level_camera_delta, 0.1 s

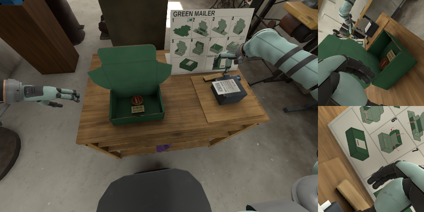R 318 429 453, 3 99 -10, -40 10 91, 53, tips 13 7 105, 18 72 106, 3 73 105. L -310 383 221, 14 96 23, -93 20 -30, 51, tips 12 -7 104, 18 -71 105, 4 -71 105. Base. Head -8 46. Camera 536, 3 87 49, 100 -4 0

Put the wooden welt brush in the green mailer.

R512511525501506498501t500499500i500500500m500500500 L500500500500500500501t500500500i500500500m500500500 B500500500 E501500
